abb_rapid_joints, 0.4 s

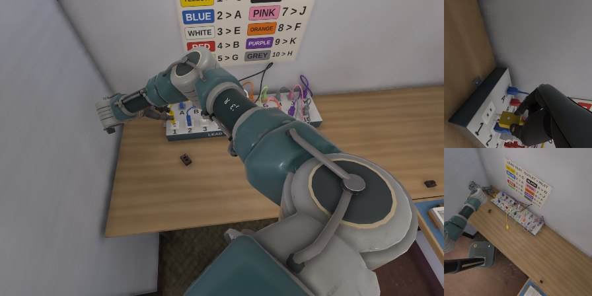R joints 78 20 -115 58 49 -96 72, 610 -280 112, -45 -58 -68, 78 -63 1, 3, tips 13 35 124, 15 61 126, 6 45 62, -10 43 56, -22 42 51. Torso joints 791. Base. Head -45 57. Camera 105 -52 698, 38 -38 -84, -71 -71 0
MoveAbsJ [78.1,20.2,-114.7,57.7,49.2,-96.1,71.5], vmax, fine, tool0;
g_MoveTo 2.8;
Set_thumb [13.1,35.1,124.5];
Set_index [15.4,60.8,126.0];
Set_middle [6.4,45.0,62.4];
Set_ring [-10.5,43.2,55.7];
Set_little [-21.9,41.6,50.7];
Set_torso [790.6];
Set_base [0.0,0.0,0.0];
Set_head [-44.8,57.3];

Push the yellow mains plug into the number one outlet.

MoveAbsJ [77.4,19.8,-114.6,56.3,48.6,-95.0,71.2], vmax, fine, tool0;
g_MoveTo 0.0;
Set_thumb [18.1,55.1,117.4];
Set_index [18.4,40.8,118.0];
Set_middle [6.4,45.1,63.0];
Set_ring [-10.7,43.5,55.5];
Set_little [-21.3,41.1,51.4];
Set_base [0.1,0.1,0.0];
